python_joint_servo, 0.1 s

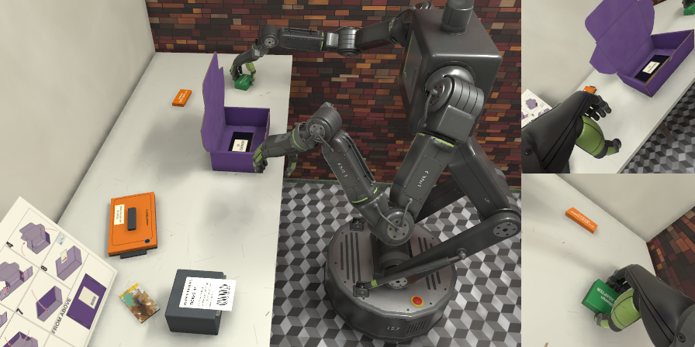R joints 47 38 -32 65 36 -62 22, 639 -396 821, 1 1 -100, 98 -21 1, 47, tips 16 13 124, 21 76 125, 4 75 125, -12 74 122, -27 73 109. L joints 23 34 1 127 44 -99 9, 451 258 953, 9 -3 -100, -95 30 -9, 52, tips 15 -13 124, 21 -80 125, 4 -80 125, -13 -80 122, -27 -83 109. Torso joints 395. Base. Camera 379 1098 1711, 10 -73 -68, -99 -11 -2
right.servo_j([0.814, 0.671, -0.554, 1.139, 0.634, -1.079, 0.376])
right.gripper.move(0.047)
right.move_thumb(0.016, 0.013, 0.124)
right.move_index(0.021, 0.076, 0.125)
right.move_middle(0.004, 0.075, 0.125)
right.move_ring(-0.012, 0.074, 0.122)
right.move_little(-0.027, 0.073, 0.109)
left.servo_j([0.404, 0.589, 0.011, 2.208, 0.774, -1.729, 0.152])
left.gripper.move(0.052)
left.move_thumb(0.015, -0.013, 0.124)
left.move_index(0.021, -0.080, 0.125)
left.move_middle(0.004, -0.080, 0.125)
left.move_ring(-0.013, -0.080, 0.122)
left.move_little(-0.027, -0.083, 0.109)
torso.move(0.395)
base.move(0.000, 0.000, 0.000)

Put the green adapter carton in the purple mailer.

right.servo_j([0.826, 0.682, -0.549, 1.163, 0.640, -1.110, 0.378])
right.gripper.move(0.032)
right.move_thumb(0.016, 0.027, 0.122)
right.move_index(0.021, 0.068, 0.124)
right.move_middle(0.004, 0.071, 0.124)
right.move_ring(-0.012, 0.072, 0.122)
left.move_index(0.021, -0.081, 0.125)
left.move_ring(-0.013, -0.081, 0.122)
left.move_little(-0.028, -0.082, 0.109)
